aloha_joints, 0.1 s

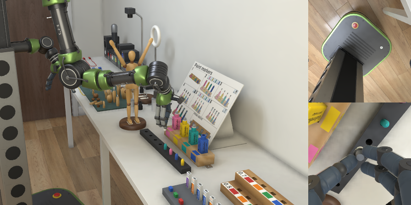R joints 56 4 98 40 -95 103, 370 -527 107, 0 1 -100, -89 -45 0, 4, tips 0 -11 146, 12 12 147, -12 8 146. L joints -2 -43 132 34 -67 119, 235 160 102, 0 0 -100, 57 -82 0, 126, tips 0 75 145, 12 -74 147, -12 -74 147. Torso joints 687. Base. Camera -507 -1597 697, 57 74 -34, 79 -61 1
[-0.027, -0.746, 2.303, 0.594, -1.169, 2.078, 1.00, 0.000, 0.075, 0.145, 0.012, -0.074, 0.147, -0.012, -0.074, 0.147, 0.983, 0.075, 1.703, 0.700, -1.658, 1.803, 0.03, 0.000, -0.011, 0.146, 0.012, 0.012, 0.147, -0.012, 0.008, 0.146, 0.687, 0.000, 0.000, 0.000]

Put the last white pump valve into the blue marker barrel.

[-0.028, -0.746, 2.303, 0.594, -1.169, 2.079, 1.00, 0.000, 0.075, 0.145, 0.012, -0.074, 0.147, -0.012, -0.074, 0.147, 1.029, 0.236, 1.600, 0.710, -1.733, 1.807, 0.00, 0.000, -0.009, 0.145, 0.012, 0.008, 0.146, -0.012, 0.008, 0.146, 0.687, 0.000, 0.000, 0.000]
